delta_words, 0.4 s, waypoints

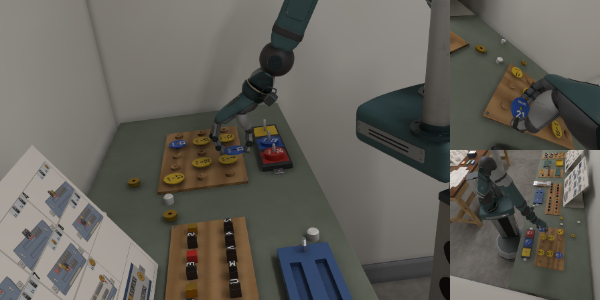R -28 440 942, 0 100 0, -98 0 20, 43, tips 15 17 124, 21 76 126, 4 75 126. Base. Camera 508, -5 42 90, 99 11 0

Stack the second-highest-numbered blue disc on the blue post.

R right 68 up 5 away 91 cw 14 close 15t500511499i500492499m500497499
